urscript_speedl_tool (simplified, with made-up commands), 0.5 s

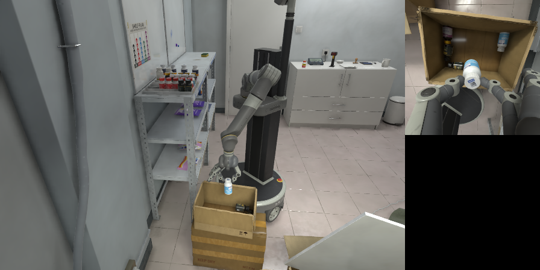R 131 914 1198, 0 100 0, -98 0 18, 31, tips 0 -28 176, 30 111 168, 0 25 178, -30 111 167. Base. Camera 1577, -1 46 89, 100 3 0

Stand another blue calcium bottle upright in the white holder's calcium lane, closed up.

speedl(in_tool([-0.036, 0.046, -0.163, -0.03, 0.03, -0.19]), a=5)
rq_move(231)
set_thumb([0.000, 0.009, -0.002])
set_index([0.000, -0.020, 0.012])
set_middle([0.000, -0.018, -0.004])
set_ring([0.000, -0.022, 0.013])
set_base([0.000, 0.000, 0.000])
